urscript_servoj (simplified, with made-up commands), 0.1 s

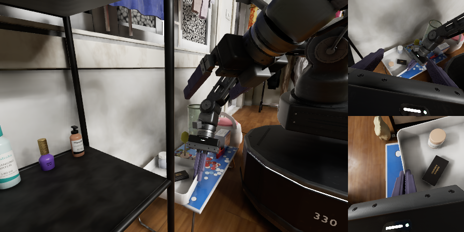R joints -54 93 -11 67 61 28 76, 352 367 178, -12 53 -84, 97 23 0, 2. L joints -8 -25 -82 123 25 61 52, 267 466 497, 70 -40 -59, -53 -84 -7, 110. Torso joints 64. Camera 95 827 553, 59 -76 -28, -79 -62 0
right: servoj([-0.9354, 1.6226, -0.2000, 1.1634, 1.0683, 0.4847, 1.3230])
right: rq_move(249)
left: servoj([-0.1353, -0.4403, -1.4233, 2.1383, 0.4311, 1.0687, 0.9018])
left: rq_move(0)
set_torso([0.064])

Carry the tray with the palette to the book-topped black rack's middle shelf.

right: servoj([-0.9605, 1.6119, -0.1756, 1.1991, 1.1016, 0.4213, 1.3465])
right: rq_move(255)
left: servoj([0.0268, -0.3981, -1.2421, 2.2013, 0.4164, 0.9942, 0.9681])
left: rq_move(28)
